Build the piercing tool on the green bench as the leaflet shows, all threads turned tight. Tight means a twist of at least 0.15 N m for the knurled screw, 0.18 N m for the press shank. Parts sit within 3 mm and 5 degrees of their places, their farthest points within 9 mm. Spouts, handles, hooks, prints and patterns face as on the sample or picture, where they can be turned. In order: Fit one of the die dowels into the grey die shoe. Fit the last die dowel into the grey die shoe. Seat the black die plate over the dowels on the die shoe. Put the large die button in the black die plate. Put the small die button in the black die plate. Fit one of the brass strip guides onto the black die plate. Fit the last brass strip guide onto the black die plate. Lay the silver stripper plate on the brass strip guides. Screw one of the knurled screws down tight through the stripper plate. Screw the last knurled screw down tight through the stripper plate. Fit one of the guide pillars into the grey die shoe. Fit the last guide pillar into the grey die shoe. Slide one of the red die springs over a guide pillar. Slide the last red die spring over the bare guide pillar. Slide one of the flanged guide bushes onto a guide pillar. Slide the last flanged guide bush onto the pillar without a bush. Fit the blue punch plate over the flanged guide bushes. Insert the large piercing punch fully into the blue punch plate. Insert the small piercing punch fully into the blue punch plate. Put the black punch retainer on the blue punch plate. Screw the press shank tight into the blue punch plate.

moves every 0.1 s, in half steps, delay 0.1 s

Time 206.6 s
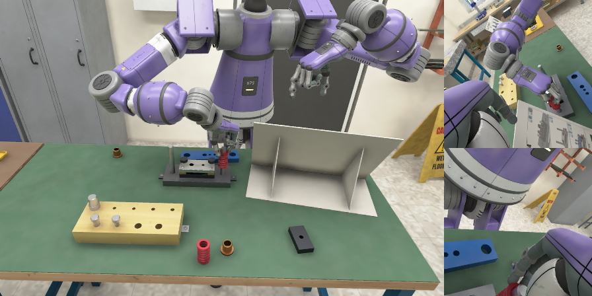C533 R504627445503600500571498571023t515526624i524564625m506566625r490542556e421585452 L560576442500600500597500526052t515499625i515408626m507456575r490459566e641564475

R500472500
R500472500
R500474500
R500474500
R500474500
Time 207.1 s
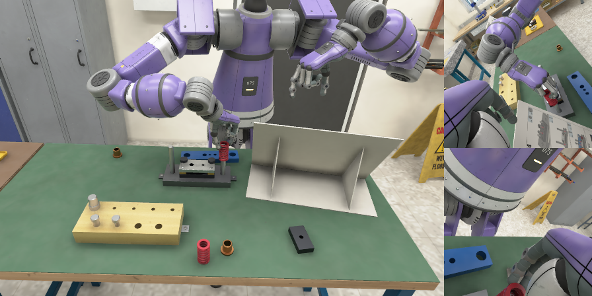C533 R504619445503600500571498571023t515526624i524564625m506566625r490543555e421583451 L560576442500600500597500526052t515499625i515408626m507456575r490459566e641564475

R500474500e499486490
R500474500
R500474500
R500474500
R500474502
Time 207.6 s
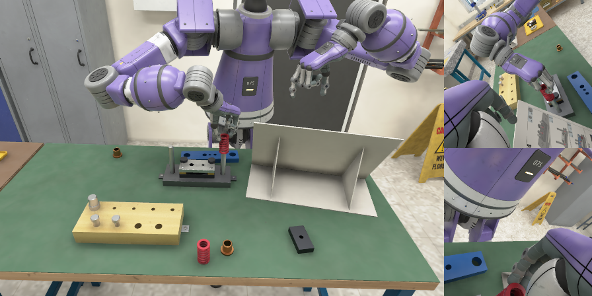C533 R504613445503600500571498571023t515526624i524564625m506566625r490543555e421580448 L561576442500600500597500526052t515499625i515408626m507456575r490459566e641564475

R500476500
R500484500
hold
hold
hold
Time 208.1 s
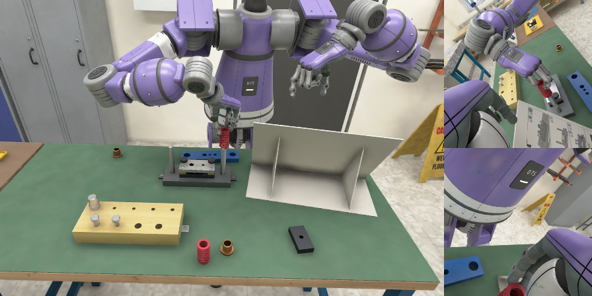C533 R504609445503600500571498571023t515526624i524564625m506566625r490543555e421579448 L560576442500600500597500526052t515499625i515408626m507456575r490459566e641564475

R502504498503498504500
R504508497505500505500
R504510497503500504500
R500512500500500502500
R498518500
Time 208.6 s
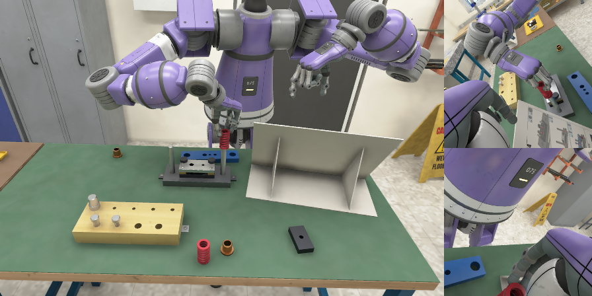C533 R505610445500600502570499571023t515526624i524564625m506566624r490543555e422580446 L561576442500600500597500526052t515499625i515408626m507456575r490459566e641564475

R498526500
R500540500
R500550500
R500560500
R500566500
